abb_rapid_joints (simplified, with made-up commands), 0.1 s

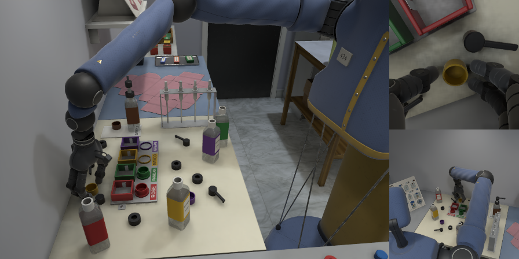R joints 98 10 -122 62 -66 16 94, 984 -75 30, 7 -4 -100, 63 77 1, 45, tips 0 -34 177, 15 33 178, -15 33 178. Torso joints 689. Base. Camera 848 684 710, -22 -80 -55, -96 26 0
MoveAbsJ [98.2,10.1,-122.0,62.3,-65.5,15.8,93.8], v10, fine, tool0;
g_MoveTo 44.7;
Set_thumb [0.0,-34.2,176.5];
Set_index [15.2,32.8,178.1];
Set_middle [-15.2,33.0,178.1];
Set_torso [689.1];
Set_base [0.0,0.0,0.0];

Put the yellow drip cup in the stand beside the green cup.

g_MoveTo 42.7;
Set_thumb [0.0,-32.3,176.5];
Set_index [15.2,30.9,178.1];
Set_middle [-15.2,31.1,178.1];
